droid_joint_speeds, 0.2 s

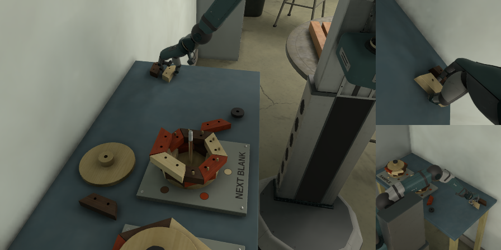R joints 107 68 77 -11 -15, -141 -678 21, -20 -12 -97, -8 -99 14, 21, tips 15 22 124, 15 72 125, 6 44 74. Torso joints 759. Base. Camera 848 -402 631, -73 -15 -66, -19 98 -1

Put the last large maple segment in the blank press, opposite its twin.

[0.00, 0.01, 0.00, 0.00, 0.00, 0.82, 0.000, 0.005, 0.000, 0.000, -0.006, 0.000, 0.000, 0.000, 0.000, 0.000, 0.000, 0.000, 0.00]
